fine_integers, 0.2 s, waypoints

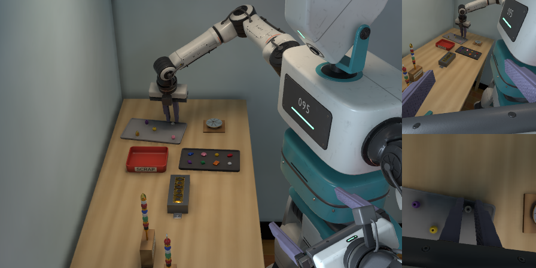R 274 -654 853, -16 -30 -94, -89 45 0, 20. L 279 258 1180, -6 -95 -32, -96 -4 29, 128. Base. Camera 677 799 1780, -28 -79 -55, -94 34 -1
27397,-65361,85306,14829,-24103,2584,1988,27906,25791,117991,15624,-12171,8064,12800,0,0,0

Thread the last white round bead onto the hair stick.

27402,-65354,84465,14839,-24102,2595,1988,27905,25824,117992,15622,-12170,8064,12800,-2,1,-10
